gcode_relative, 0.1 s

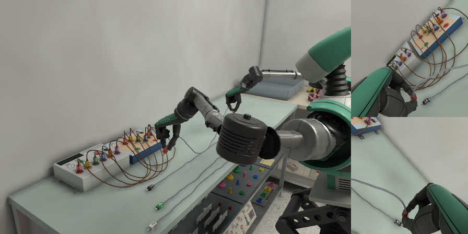R 540 -286 962, 0 -17 -98, 100 0 0, 2, tips 15 35 124, 16 58 125, 6 45 63, -10 42 56, -22 42 51. L 543 280 966, 1 17 -99, -100 -1 -1, 2, tips 15 -34 124, 16 -57 125, 6 -45 63, -10 -43 56, -22 -41 51. Base. Camera -23 1041 1419, 54 -77 -34, -82 -58 2

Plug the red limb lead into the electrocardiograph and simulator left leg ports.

T1 G91 G1 X1.1 Y2.4 Z3.1 A1.1 B0.0 C0.0 S0.0
T2 G91 G1 X0.8 Y0.8 Z2.8 A-0.9 B0.0 C0.1 S0.0
